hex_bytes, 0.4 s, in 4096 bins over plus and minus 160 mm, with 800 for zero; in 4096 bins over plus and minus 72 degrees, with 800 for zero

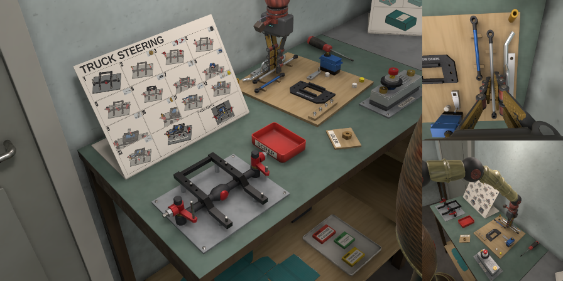R 162 706 1293, 0 100 -1, -71 0 71, 6. Base. Camera 1621, -4 61 79, 100 7 0

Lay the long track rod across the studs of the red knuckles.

8597CB47A800800800FF2800800800
